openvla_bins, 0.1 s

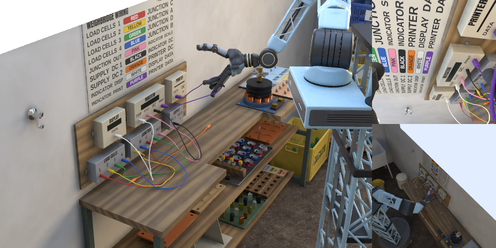R 81 -256 2365, -98 9 17, 17 85 50, 144, tips 0 -85 176, 30 124 157, 0 83 178, -30 133 149. Base. Camera 2041, 1 -89 -45

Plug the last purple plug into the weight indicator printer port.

130 128 127 128 129 127 240 128 128 128 128 128 128 128 128 128 128 128 128 128 128 128
